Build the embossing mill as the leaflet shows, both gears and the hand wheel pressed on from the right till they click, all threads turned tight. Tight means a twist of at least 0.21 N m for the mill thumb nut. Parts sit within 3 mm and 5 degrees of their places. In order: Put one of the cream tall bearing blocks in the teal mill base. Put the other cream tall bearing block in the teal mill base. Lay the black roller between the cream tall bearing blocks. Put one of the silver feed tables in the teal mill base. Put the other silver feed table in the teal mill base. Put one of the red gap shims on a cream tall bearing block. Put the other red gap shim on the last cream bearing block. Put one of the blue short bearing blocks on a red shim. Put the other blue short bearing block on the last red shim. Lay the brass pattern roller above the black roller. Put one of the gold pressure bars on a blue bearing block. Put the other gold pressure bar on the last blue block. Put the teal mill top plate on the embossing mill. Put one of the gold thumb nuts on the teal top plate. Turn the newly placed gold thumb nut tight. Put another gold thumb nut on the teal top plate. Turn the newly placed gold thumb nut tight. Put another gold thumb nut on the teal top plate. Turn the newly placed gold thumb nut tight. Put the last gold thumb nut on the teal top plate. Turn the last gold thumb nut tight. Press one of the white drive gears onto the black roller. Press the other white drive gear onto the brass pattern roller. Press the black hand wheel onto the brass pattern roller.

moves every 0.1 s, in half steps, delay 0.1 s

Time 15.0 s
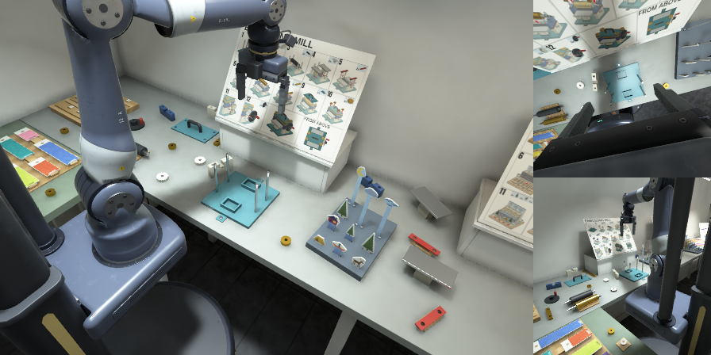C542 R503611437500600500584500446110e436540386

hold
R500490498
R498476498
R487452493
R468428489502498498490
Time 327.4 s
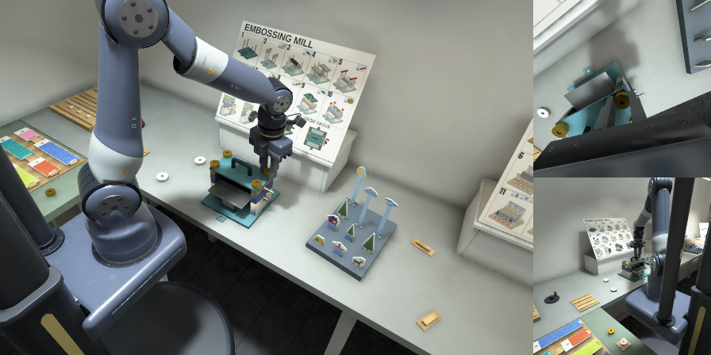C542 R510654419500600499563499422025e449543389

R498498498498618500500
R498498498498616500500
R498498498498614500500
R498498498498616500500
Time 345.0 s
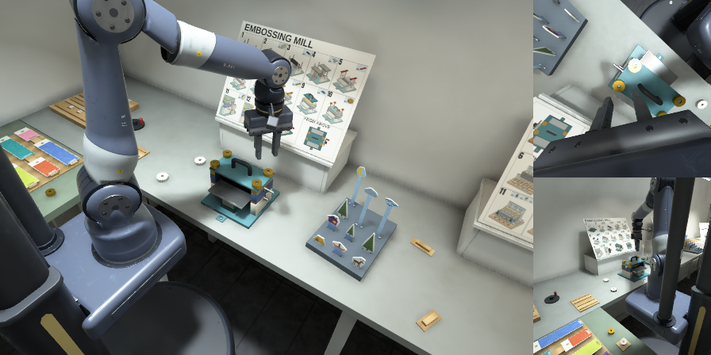C542 R507638421501600495407499463037e441541386

R422508559474478488500
R415528564470476485500
R417538564469472481500
R421544563468470479500
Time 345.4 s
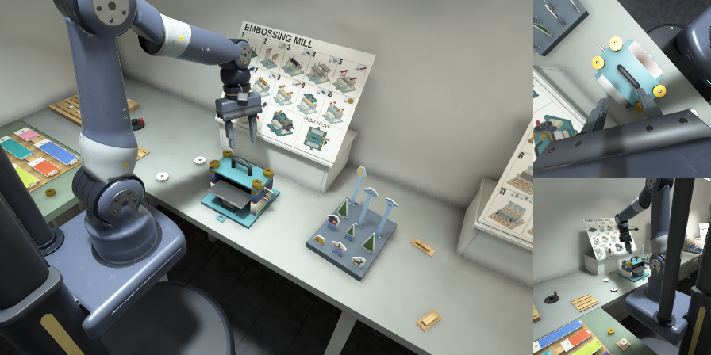C542 R490640434514596476415499448055e436541390

R421548565468470477500
R423552563471470475500
R425554564473470474500
R427558562477472473500
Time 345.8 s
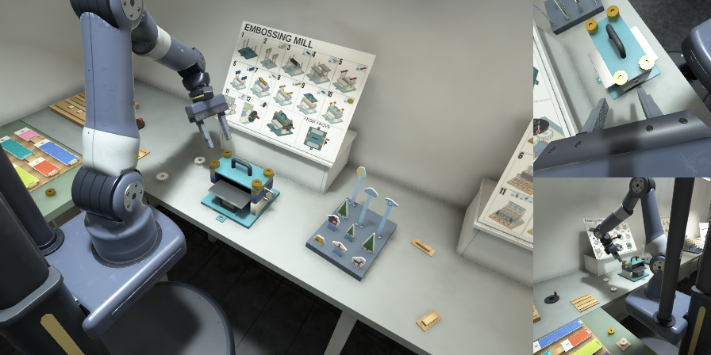C542 R472651448539583460429500430055e433545407

R432564559479474475500
R444566549484478480500
R455566539489484483500
R475552523494490491500
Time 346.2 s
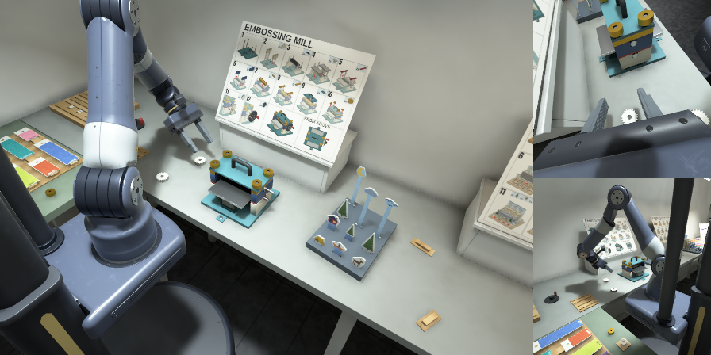C542 R458665461561567458443500418055e424557430

R490536508497494495500
R500516500
R500504498
hold
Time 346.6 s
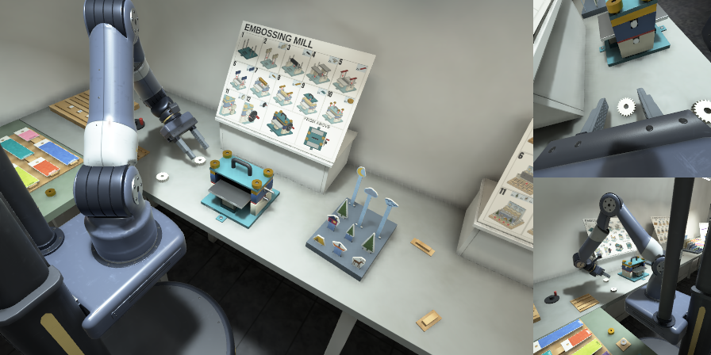C542 R456672463565564459446500416055e420564439

hold
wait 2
R503498497
hold
hold
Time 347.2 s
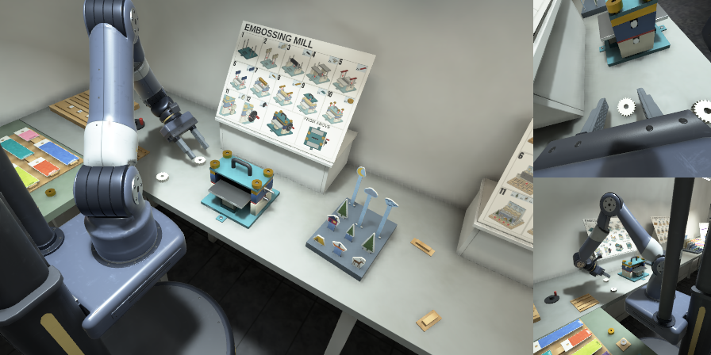C542 R456672463565564459446500416055e420564438

hold
R500506498
R500516498
R500528498
R500534498
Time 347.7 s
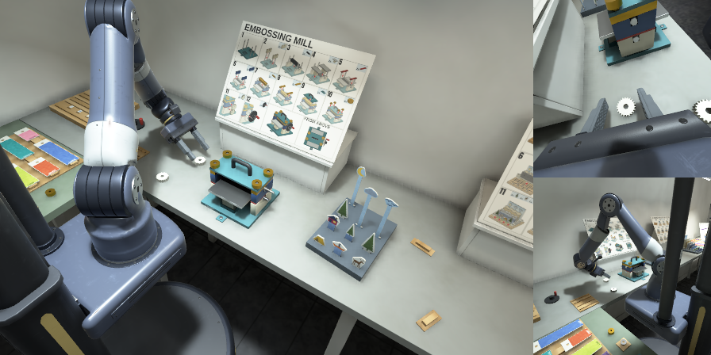C542 R456673463565564459446500416055e420565439

R500530498500502500500
R502520498
R502508498500500500500
R500502498
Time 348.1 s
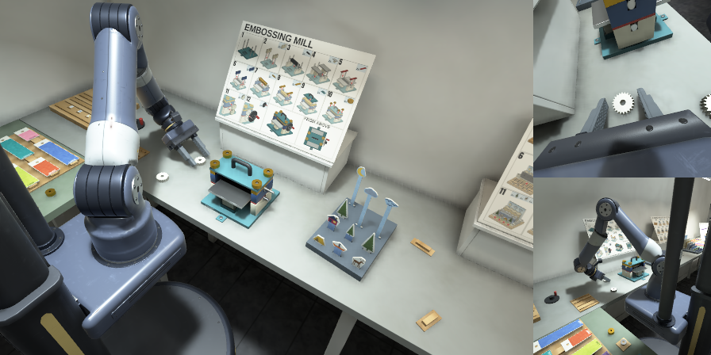C542 R456680463564564458446500416055e420569443

hold
R500498498500500500469
hold
hold
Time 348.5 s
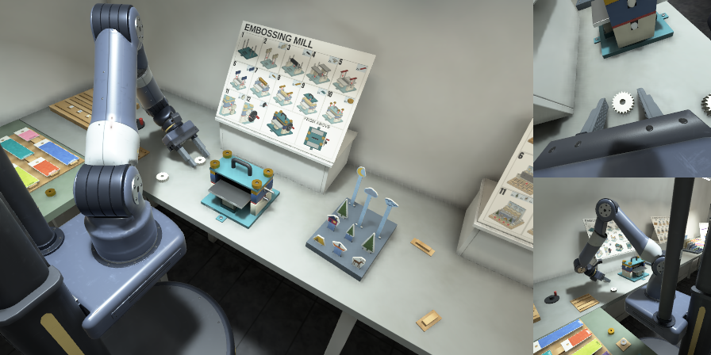C542 R456680463565564458446500416054e420569444

hold
hold
hold
hold
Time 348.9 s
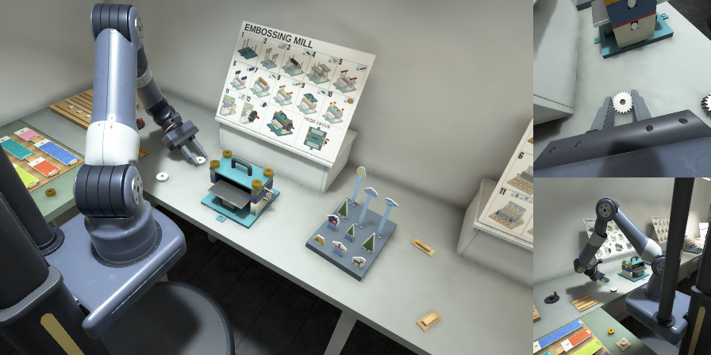C542 R456680463565564458446500416034e420569444

hold
R500486498502500502500
R503468497503500505500
R511442488506500509500
R521420478509500514500
